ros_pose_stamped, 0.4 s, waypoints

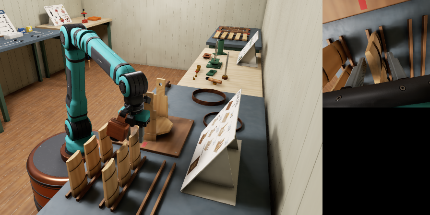R 663 -322 927, 0 0 -100, 99 12 0, 43. Base. Camera 1103 -1052 1489, -37 81 -45, 91 42 2
pose: {position: {x: 0.6633, y: -0.3223, z: 0.9269}, orientation: {x: 0.665, y: 0.747, z: 0.000, w: 0.001}}
gripper: {position: 0.0433}
base: {forward: 0.0000, left: 0.0000, turn_left: 0.000}

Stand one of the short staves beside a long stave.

pose: {position: {x: 0.6636, y: -0.3228, z: 0.9270}, orientation: {x: 0.665, y: 0.747, z: 0.000, w: 0.000}}
gripper: {position: 0.0001}
base: {forward: 0.0000, left: -0.0001, turn_left: 0.000}
